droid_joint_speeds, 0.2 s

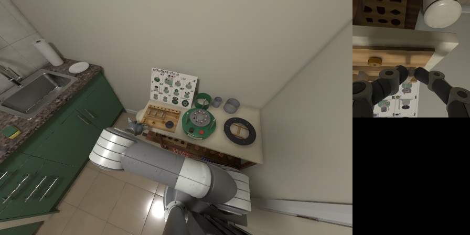R joints -90 63 -20 94 -72 34 41, 402 557 863, 71 5 -71, -2 100 5, 8, tips 0 -17 176, 30 108 169, 0 14 178, -30 114 166. Torso joints 854. Base. Camera 8 173 1709, 53 12 -84, 23 -97 0

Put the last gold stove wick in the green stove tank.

[0.05, -0.17, 0.02, 0.11, 0.02, -0.01, -0.12, 1.00, 0.000, 0.000, 0.000, 0.000, 0.000, 0.000, 0.000, 0.000, 0.000, 0.000, 0.000, 0.000, 0.001, 0.000, 0.000, 0.00]
